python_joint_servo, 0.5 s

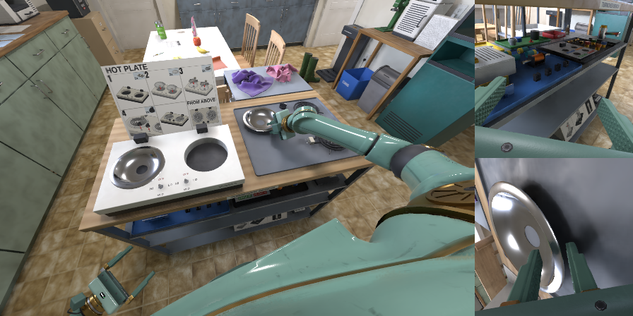R joints 34 58 -39 94 54 -49 -49, 588 -393 837, 70 6 -71, -71 -6 -70, 30. L joints -9 26 0 67 151 -85 68, 322 258 685, 49 -86 -13, -87 -47 -17, 110. Torso joints 307. Base. Head -24 53. Camera 146 -30 1335, 55 -24 -80, -40 -92 0
right.servo_j([0.594, 1.009, -0.685, 1.642, 0.940, -0.856, -0.850])
right.gripper.move(0.030)
left.servo_j([-0.159, 0.449, -0.001, 1.168, 2.630, -1.485, 1.182])
left.gripper.move(0.110)
torso.move(0.307)
base.move(0.000, 0.000, 0.000)
head.move(-0.413, 0.922)

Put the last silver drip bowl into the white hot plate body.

right.servo_j([0.611, 0.979, -0.695, 1.596, 0.936, -0.841, -0.878])
right.gripper.move(0.000)
